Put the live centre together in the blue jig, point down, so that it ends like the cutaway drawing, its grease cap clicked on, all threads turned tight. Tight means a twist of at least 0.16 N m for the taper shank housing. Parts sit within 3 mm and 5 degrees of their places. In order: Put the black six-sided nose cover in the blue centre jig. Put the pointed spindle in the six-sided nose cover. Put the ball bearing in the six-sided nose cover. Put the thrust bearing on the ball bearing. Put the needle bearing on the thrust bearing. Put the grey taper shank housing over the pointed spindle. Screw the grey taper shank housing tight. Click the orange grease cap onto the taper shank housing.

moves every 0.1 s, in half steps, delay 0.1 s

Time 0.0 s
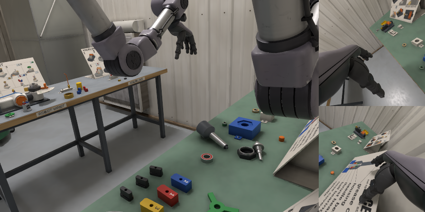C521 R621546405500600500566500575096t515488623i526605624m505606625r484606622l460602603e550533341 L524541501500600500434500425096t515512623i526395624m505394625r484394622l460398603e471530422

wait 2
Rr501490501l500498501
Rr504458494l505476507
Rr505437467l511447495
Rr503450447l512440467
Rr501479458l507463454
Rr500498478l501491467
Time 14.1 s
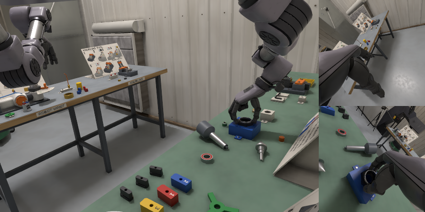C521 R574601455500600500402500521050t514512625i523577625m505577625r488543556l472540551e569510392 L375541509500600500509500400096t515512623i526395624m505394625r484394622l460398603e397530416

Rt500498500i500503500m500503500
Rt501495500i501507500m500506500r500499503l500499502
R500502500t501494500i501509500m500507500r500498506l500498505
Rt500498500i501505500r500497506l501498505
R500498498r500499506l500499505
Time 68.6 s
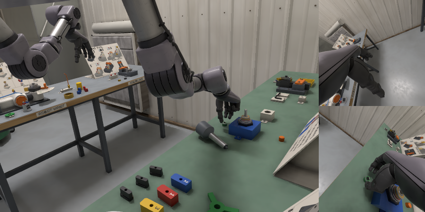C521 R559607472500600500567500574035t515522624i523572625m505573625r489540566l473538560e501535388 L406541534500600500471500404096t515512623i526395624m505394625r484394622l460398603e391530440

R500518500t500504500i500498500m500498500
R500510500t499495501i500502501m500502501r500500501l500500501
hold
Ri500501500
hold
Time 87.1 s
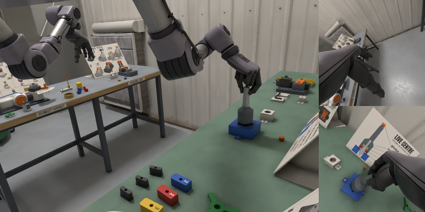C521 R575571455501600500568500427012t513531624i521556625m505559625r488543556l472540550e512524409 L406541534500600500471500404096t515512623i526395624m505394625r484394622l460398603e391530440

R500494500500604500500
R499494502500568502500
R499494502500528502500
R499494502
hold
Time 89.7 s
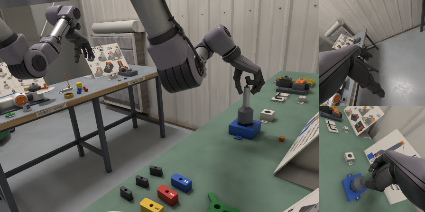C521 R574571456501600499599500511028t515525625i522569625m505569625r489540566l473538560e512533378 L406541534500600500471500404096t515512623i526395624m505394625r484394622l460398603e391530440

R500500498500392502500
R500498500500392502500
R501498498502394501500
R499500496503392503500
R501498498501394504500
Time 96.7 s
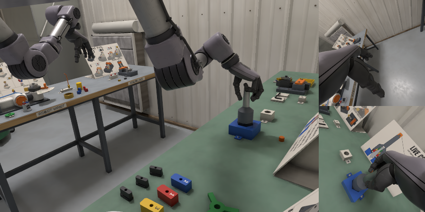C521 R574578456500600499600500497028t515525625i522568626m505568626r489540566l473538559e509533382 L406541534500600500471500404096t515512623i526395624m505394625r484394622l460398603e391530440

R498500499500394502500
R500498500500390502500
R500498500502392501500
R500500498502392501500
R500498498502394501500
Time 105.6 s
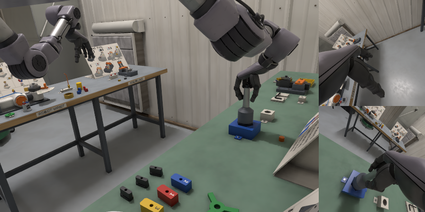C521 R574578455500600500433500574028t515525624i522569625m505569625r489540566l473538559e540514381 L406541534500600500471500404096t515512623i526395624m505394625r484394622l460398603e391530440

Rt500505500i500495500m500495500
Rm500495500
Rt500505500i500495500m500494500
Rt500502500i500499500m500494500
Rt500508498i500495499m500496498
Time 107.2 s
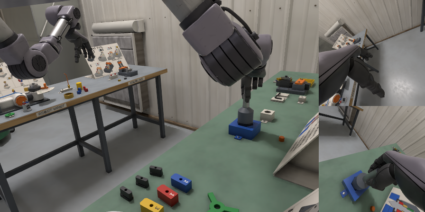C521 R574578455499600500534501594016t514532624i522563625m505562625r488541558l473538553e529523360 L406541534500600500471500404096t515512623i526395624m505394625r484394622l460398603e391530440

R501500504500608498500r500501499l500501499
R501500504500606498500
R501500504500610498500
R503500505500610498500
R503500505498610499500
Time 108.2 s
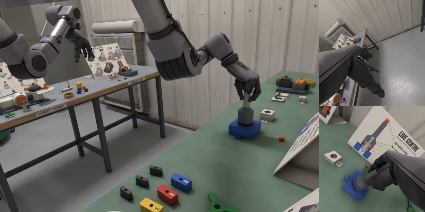C521 R575578455500600501576500435015t513532624i522562625m505562625r488543556l472539551e509528404 L406541534500600500471500404096t515512623i526395624m505394625r484394622l460398603e391530440

R502500501500604500500t509535483l500501499
R502500501498598500500
R500500502498566500500
R500500500
hold
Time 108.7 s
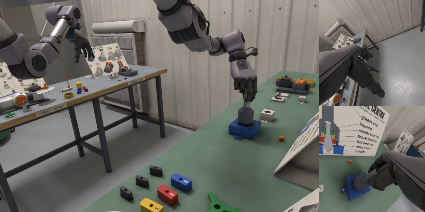C521 R575578455501600499502499400015t514532624i522563625m505562625r488543556l472540551e519507426 L407541534500600500471500404096t515512623i526395624m505394625r484394622l460398603e391530440

hold
Rt506529488i499484494m500485493
Rt502511497i499494498m500494498
Rt500499500i500501500m500501500
hold
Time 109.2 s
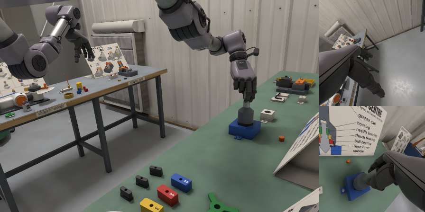C521 R575578455501600500502499400017t514531624i522564625m505563625r488543556l472540551e519507426 L406541534500600500471500404096t515512623i526395624m505394625r484394622l460398603e391530440

Rm500501500
Rt501500500i500501500
R500498502t501498500i500503500m500501500
Rt501495500i500505500m500504500r500499502l500499502
Ri500503500m500505499r500499505l500499504
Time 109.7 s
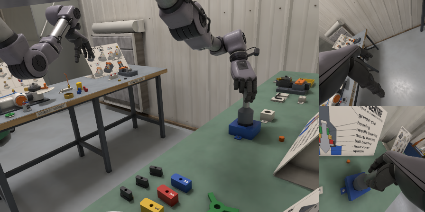C521 R575578455501600500502500400023t515528624i522566625m505566626r488543556l472540551e519507426 L406541534500600500471500404096t515512623i526395624m505394625r484394622l460398603e391530440

Rr500499505l500499505
R498500499500496500500m500501500r500499506l500499505
R498500500500464500500t500501500m500499500r500499505l500499504
R498502500500424500500r500499504l500499503
R496504499500402500500m500499500l500499502
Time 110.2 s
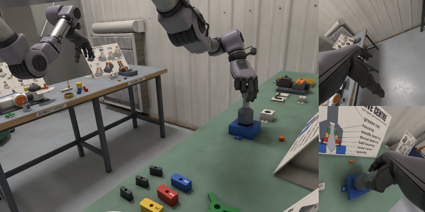C521 R575578456501600500528500404029t515525624i522569625m505569625r489540565l473538558e515516420 L406541534500600500471500404096t515512623i526395624m505394625r484394622l460398603e391530440

R498502499500394500500
R500500500500392500500
R498500499500394500500
R498500499500394498500
R500500498500390498500
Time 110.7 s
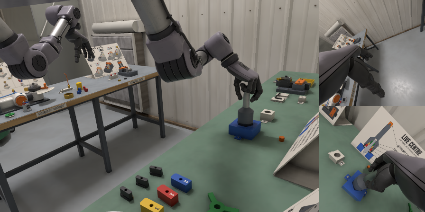C521 R574578456500600500595500468028t515526624i522569625m505569625r489540566l473538559e508532394 L406541534500600500471500404096t515512623i526395624m505394625r484394622l460398603e391530440

R500500498500392500500
R500500498500392500500
R500500498502390500500
R500498498502390501500
R501498498500392502500
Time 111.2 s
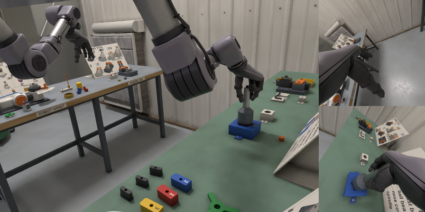C521 R574579455501600499580500560028t515526624i522569625m505569625r489540566l473538559e516531368 L406541534500600500471500404096t515512623i526395624m505394625r484394622l460398603e391530440

R502498500500392502500
R500498500502394501500
R501498498503396503500
R503498497500398502500
R504498499500398502500
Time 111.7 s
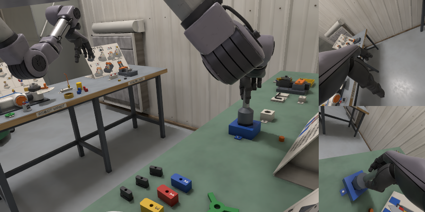C521 R574579455501600499498501600028t515526624i522569625m505569625r489540566l473538559e535518362 L406541534500600500471500404096t515512623i526395624m505394625r484394622l460398603e391530440

R504498501500396502500
R504496501501394504500
R500494502501418504500
R497496503501460504500
hold
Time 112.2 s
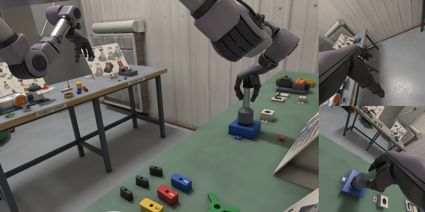C521 R575578455501600501432500573028t515526624i522569626m505569625r489540566l473538559e540514380 L406541534500600500471500404096t515512623i526395624m505394625r484394622l460398603e391530440

hold
Rt500499500i500499500
Rt500503500i500496500m500497500
Rt500504500i499494500m500495500
Ri499494500
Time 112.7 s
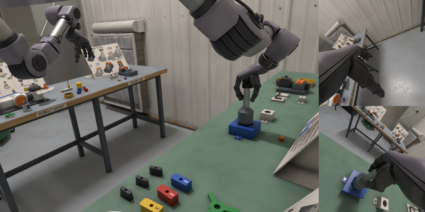C521 R574578455500600500431500572023t515528624i522565626m505566625r489540566l473538559e540514382 L406541534500600500471500404096t515512623i526395624m505394625r484394622l460398603e391530440

Rt500504500i500499499m500495500
Rt500499500i500500499m500495500
Rm500498500
Rt501514496i499490498m500494497r500500499l500500499
Rt502525491i499485496m500489494r500500497l500500497
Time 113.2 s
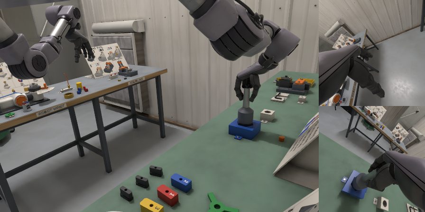C521 R574578455500600500431500572020t515528624i522565625m505563626r489540566l473538559e540514382 L406541534500600500471500404096t515512623i526395624m505394625r484394622l460398603e391530440

R502500500500526498500t502522492i499487496m500490495
R502500500500568498500t503524491i499486495m500489495r500500497l500500498
R500500498500598500500t503526490i499485495m500488495r500500497l500500498
R500502500500606500500t504529488i499483494m500487494l500500498
R500502500502608500500t505532486i498481493m500485493r500500497l500500498
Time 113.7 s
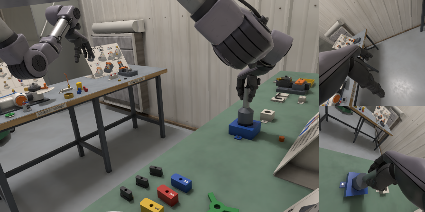C521 R574578455500600499483501599016t514531624i522563625m505562625r489540561l473538555e537517365 L406541534500600500471500404096t515512623i526395624m505394625r484394622l460398603e391530440

R498500500502610500500t505534485m500484492l500501498
R499500502501608498500r500501497l500501498
R499500504501610498500l500501498
R501500504501608498500
R501500504500608498500t506534484r500501499l500501499
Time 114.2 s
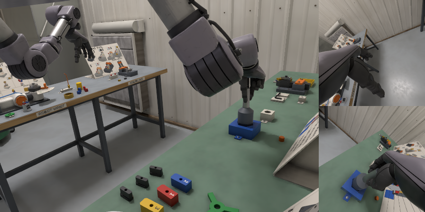C521 R574578455500600500564500576016t513531624i522562625m505562625r488541557l473539552e523527362 L406541534500600500471500404096t515512623i526395624m505394625r484394622l460398603e391530440

R501500504500608498500
R501500504500608498500
R503500503500608500500
R503500503498608500500
R503500503498606500500
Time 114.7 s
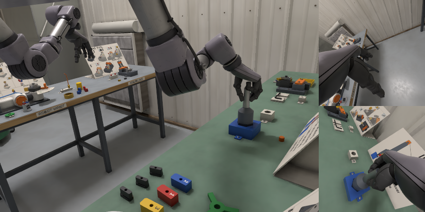C521 R574578455500600501598500481016t513531624i522562625m505562625r488542556l472540551e508533389 L406541534500600500471500404096t515512623i526395624m505394625r484394622l460398603e391530440

R503500503498608499500t508534484r500501499l500501499
R503500503500608498500
R503500503500608500500
R502500501500606500500
R502500501498602500500
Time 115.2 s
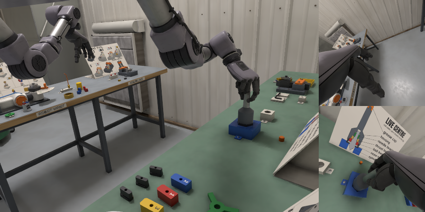C521 R575578455501600500541500409016t514532624i522563625m505562625r488543555l472540551e513520415 L406541534500600500471500404096t515512623i526395624m505394625r484394622l460398603e391530440

R502500501500584500500
R502500501500546500500
Ri498480492
R498500500500502502500
hold
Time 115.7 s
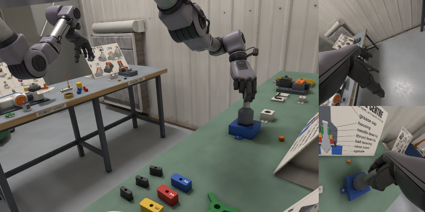C521 R575579455501600500504500400016t514532624i522563625m505562625r488543555l472540551e518508426 L406541534500600500471500404096t515512623i526395624m505394625r484394622l460398603e391530440

R502500501
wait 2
Rt505519493i499489496m500491496
Rt500502500i500499500m500499500
Rt500499500i500501500m500501500
hold
Rt501500500i500501500m500501500
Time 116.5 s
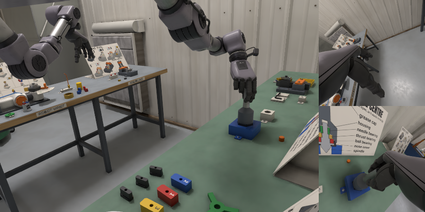C521 R575578455500600500504500400019t514530624i522564626m505563625r488543555l472540551e518508426 L406541534500600500471500404096t515512623i526395624m505394625r484394622l460398603e391530440

Rt500499500
Rt500496500i500504500m500504500
Rt501492500i501507500m500508500r500498504l500498504
Rt501490500i501510500m500513499r500499505l501497505
Rt501489501i501510500m500512500r500499505l501498506
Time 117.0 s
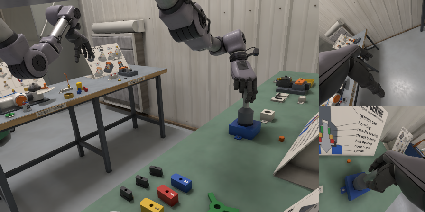C521 R575579455500600500504500400035t515522624i523572626m505573625r488541559l473538554e519508426 L406541534500600500471500404096t515512623i526395624m505394625r484394622l460398603e391530440

Rt500490500i501510500m500510500r500499506l500499505
Rt500489500i501510500m500509500r500499505
Rt500489500i501511500m500509500r500499504l500500502
hold
hold
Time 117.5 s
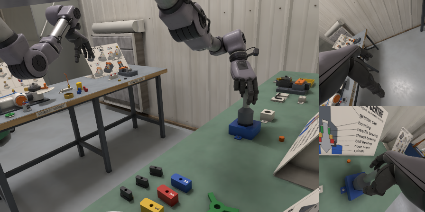C521 R575579455500600500504500400065t515507625i524587626m505588625r489540565l473538559e519508426 L406541534500600500471500404096t515512623i526395624m505394625r484394622l460398603e391530440

hold
R500500500500480500500
R500500500500440500500
R498502499500408500500
R496504499500398500500
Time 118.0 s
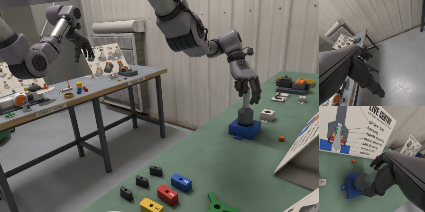C521 R575578456500600500531500405070t515505625i524589626m505589625r489540566l473538559e516514421 L406541534500600500471500404096t515512623i526395624m505394625r484394622l460398603e391530440

R498502500500394498500
R498500500500392498500
R498500499500394500500
R500500498500394500500
R501502496510406498500
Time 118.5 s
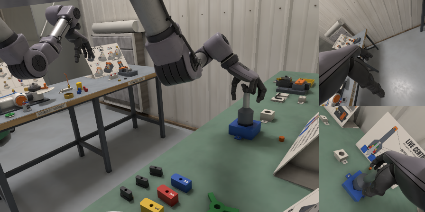C521 R574579456500600499598500480070t515504625i524589626m505589625r489540566l473538559e508532390 L406541534500600500471500404096t515512623i526395624m505394625r484394622l460398603e391530440

R502508493526434497500
R504514491540454502500
R504516491545462507500
R504518491546464511500
R504518493547466513500
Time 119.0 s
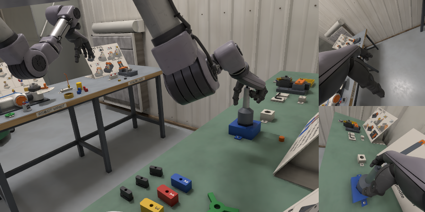C521 R575582455492595529597500526070t515504625i524589626m505589625r489540566l473538559e515531362 L406541534500600500471500404096t515512623i526395624m505394625r484394622l460398603e391530440

R505520495538472513500
R503526495520484507500
R501532498
R500536500502500501500
R500532500
